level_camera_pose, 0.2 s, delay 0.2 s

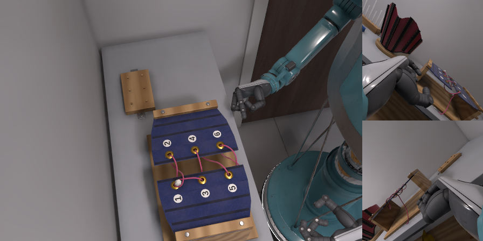R 153 862 539, -21 0 -98, -98 -1 21, 0, tips 21 44 80, 18 47 124, 6 44 74. L 255 794 244, -74 16 66, 67 -1 75, 24, tips 16 -19 106, 16 -75 108, 6 -43 74. Base. Camera 1674, -2 85 52, 100 3 0
R538715385479500402402499521000t500500500i500500500m500500500 L564699311426516566567499575024t500500500i500500500m500500500 B500500500

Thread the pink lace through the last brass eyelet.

Ri500501500 L566695308428514568569500573024m499500500
